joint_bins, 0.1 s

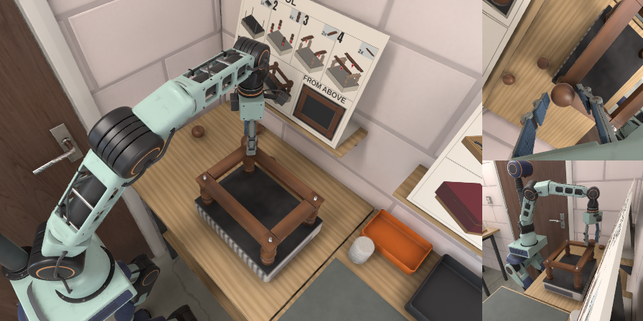R joints 33 34 47 75 -25 81 -129, 575 -35 217, 0 -1 -100, -61 -79 1, 65. Torso joints 284. Base. Camera 130 -486 924, 42 46 -79, 73 -68 -1

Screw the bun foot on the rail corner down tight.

128 128 128 128 128 128 128 119 128 128 128 128
